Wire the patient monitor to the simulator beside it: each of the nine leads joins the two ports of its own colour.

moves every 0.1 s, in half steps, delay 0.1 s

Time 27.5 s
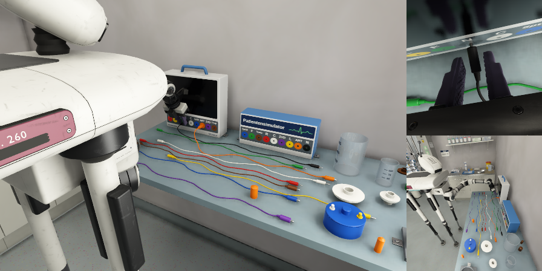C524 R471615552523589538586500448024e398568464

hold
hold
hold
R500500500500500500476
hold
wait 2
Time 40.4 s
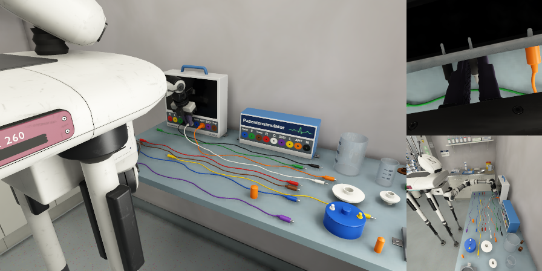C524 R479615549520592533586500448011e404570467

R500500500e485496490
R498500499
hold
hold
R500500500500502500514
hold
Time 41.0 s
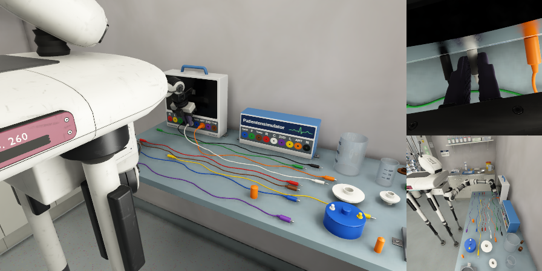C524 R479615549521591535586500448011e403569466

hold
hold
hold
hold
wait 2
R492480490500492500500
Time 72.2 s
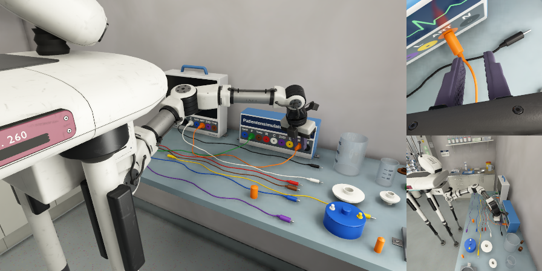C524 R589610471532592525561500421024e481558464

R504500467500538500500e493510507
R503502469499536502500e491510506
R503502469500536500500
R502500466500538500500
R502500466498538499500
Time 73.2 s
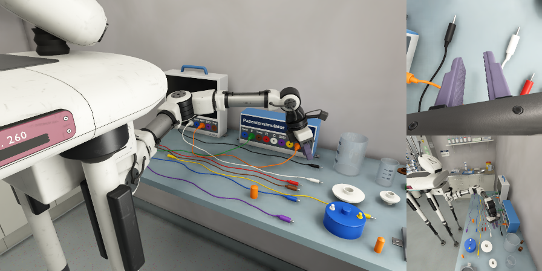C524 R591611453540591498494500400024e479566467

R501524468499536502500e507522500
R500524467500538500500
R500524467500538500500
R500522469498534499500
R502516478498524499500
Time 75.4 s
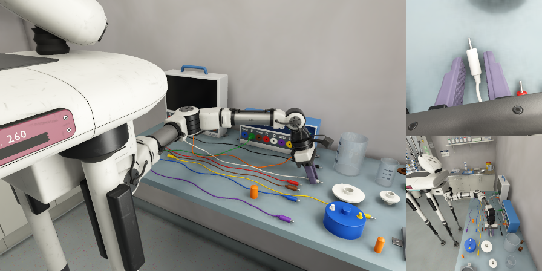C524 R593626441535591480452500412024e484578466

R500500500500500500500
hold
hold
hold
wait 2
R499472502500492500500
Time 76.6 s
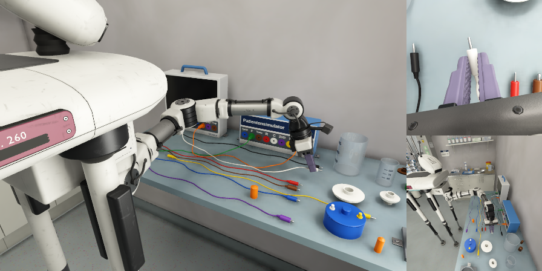C524 R591614446539591489473500404011e479568467

R474478542500462500500
R475486543500462500500
R475492543502464501500e474476505
R474498542502464501500e475476503
R474500542500462500500e475480503
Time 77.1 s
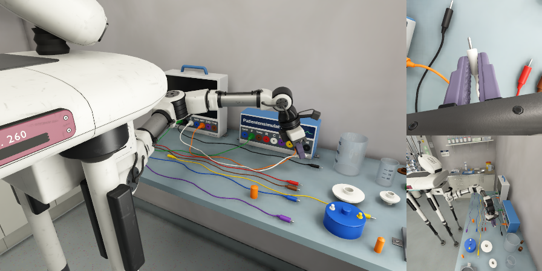C524 R584610458540591503508500400011e471562469

R474500542500462500500
R474498542500464500500
R474500542500464500500
R474500542500462500500
R472500541500462500500e484480499
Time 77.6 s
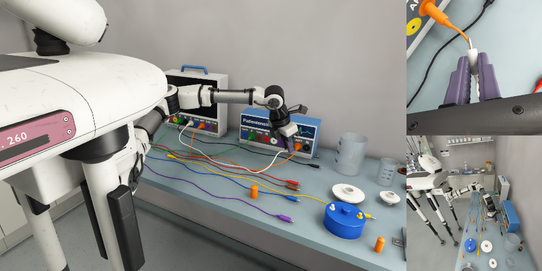C524 R577610468537591516539500408011e466559470

R472502541502464501500
R472506541502464501500
R474514542500462500500
R474518542500462500500
R475520541500466500500e496496500
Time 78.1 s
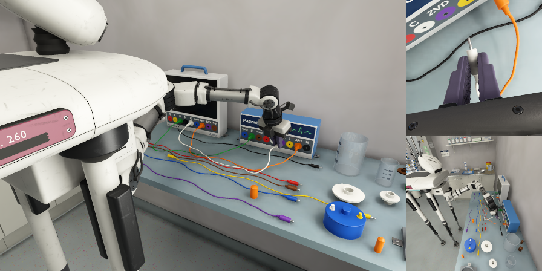C524 R569612481528592529571500430011e462556470

R480520539500470500500
R494514536500476500500
R505508529502484501500
R507502516
R504498505501498498500
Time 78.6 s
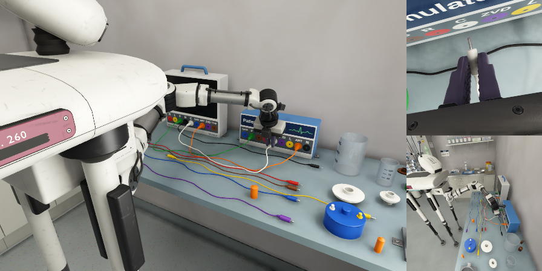C524 R566616490520592535585501448011e465557470

hold
hold
R502502504496500502500
R505504508493500503500
R506502509
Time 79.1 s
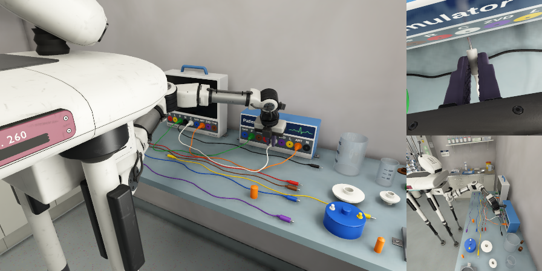C524 R567616491520592533586500448011e466558470

R506500509
R509500512
R510500518
R513500520
R514500523e515498495
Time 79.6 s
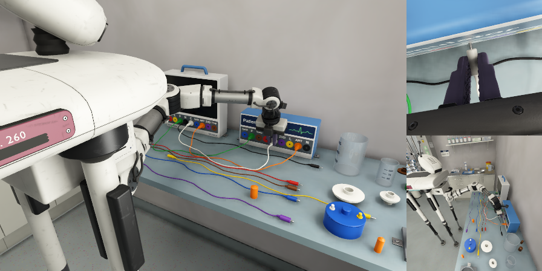C524 R568616494519593532586500448011e468559469

R514500523e509498496
R510500514
R504500505
R499500497
hold
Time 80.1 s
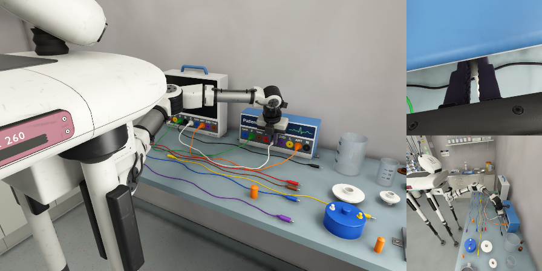C524 R569616495519593531586500448011e469559469

R499500497
hold
hold
R499500497500500500514
hold
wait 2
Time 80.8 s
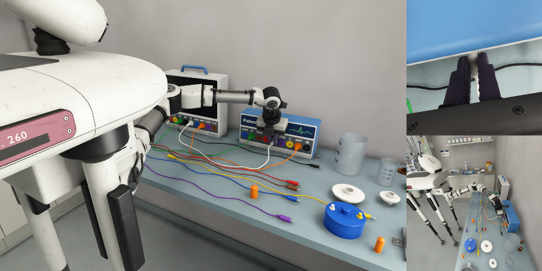C524 R569616495520592533586500448011e468559469

hold
hold
hold
hold
R496478488500508500500
R494460475500518500500
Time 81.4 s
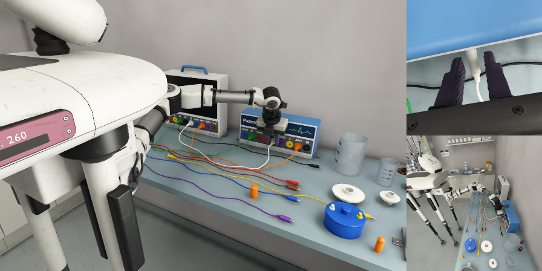C524 R569614494521592532584500446025e467558469

R501468468500528500500
R514488466500534500522e494496501
R521498466500536500500
R524498465500538500500
R524500465500538500500
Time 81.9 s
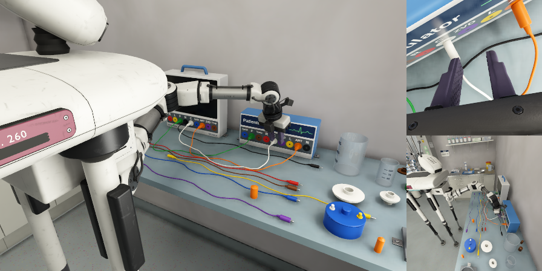C524 R572610485530592525564500423044e465558470

R526502466500538500500
R526500469500538500500e510510499
R529500473500538500500e513512499
R529500476500538500500e517516499
R530500479498538499500e520518498
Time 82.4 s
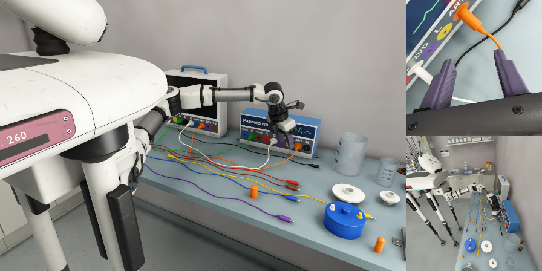C524 R580610477536592513532500405047e469562470

R530500479498536499500e521518497
R531500477501536498500e526518495
R531500477501538498500e525518494
R528504478500538500500e526518493
R528510478500538500500e531520491
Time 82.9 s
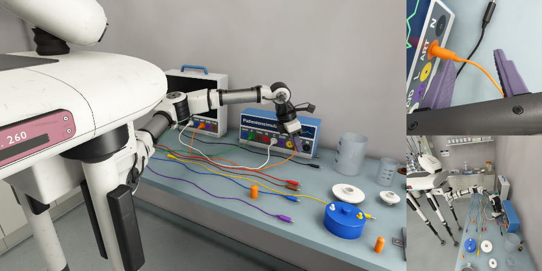C524 R588610471539592499497500400047e476566468

R530514479498538499500e532522490
R530522479498538499500
R529526480501538498500
R527528479501536498500
R526528481500534500500
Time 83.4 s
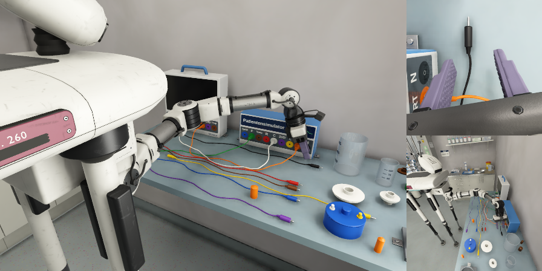C524 R596616465537592485462500408047e485574465

R521522485500526500500
R514514490500518500500
R505506496
hold
hold
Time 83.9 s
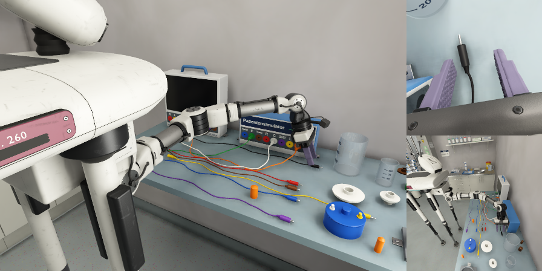C524 R599619462535592479449500414047e491577462

R500500500
R503502499
R509514496
R513528494
R509532496
R503528499e500508500
R500516500
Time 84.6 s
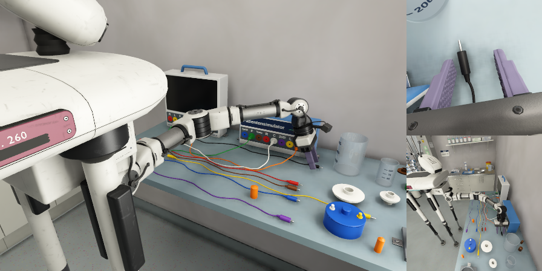C524 R601625462534592479449500414047e492579461

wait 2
R500500500500500500460
R500500500500500500460
R500500500500500500460
hold
R500500500500500500463
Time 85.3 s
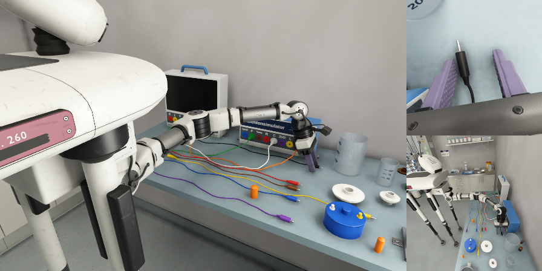C524 R601626462535592480449500414030e492579461

hold
hold
hold
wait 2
R500472500500492500500
R499446502500482500500
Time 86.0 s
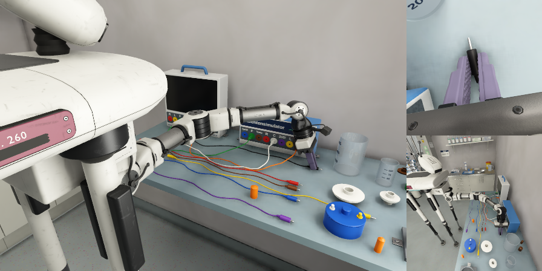C524 R601624462535592480451500413011e492578461

R497446505500472500500
R496462507500466500500e481466507
R496474507500462500500
R496476507500462500500
R495478508500462500500
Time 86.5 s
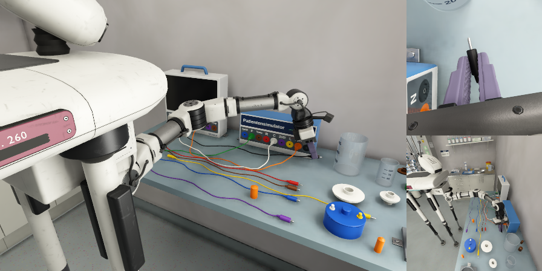C524 R600613463539592492481500402011e488570463

R493480507500464500500
R493484507500464500500
R493488507500462500500e491474499
R493494507500462500500e492472497
R492498509500462500500
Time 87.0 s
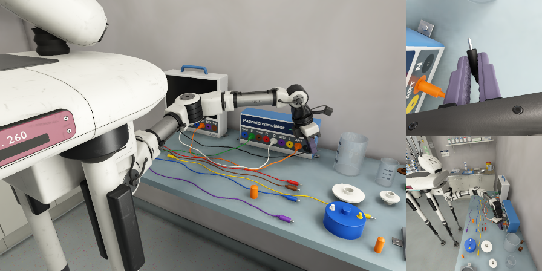C524 R598610465540592506516500401011e486564463

R492500509500462500500
R493500507500462500500
R491504506502464501500
R491506506502464501500
R491510506500462500500
